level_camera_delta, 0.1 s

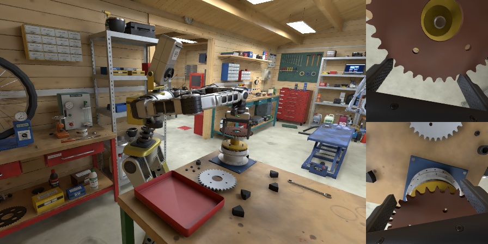R 281 312 936, -1 100 -2, -96 0 29, 110. L 326 313 1084, 0 100 2, -96 0 29, 110. Base. Camera 500, 1 26 97, 100 -3 0

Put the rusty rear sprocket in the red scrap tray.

R501496508502500499499 L496496493497500500500 B500500496
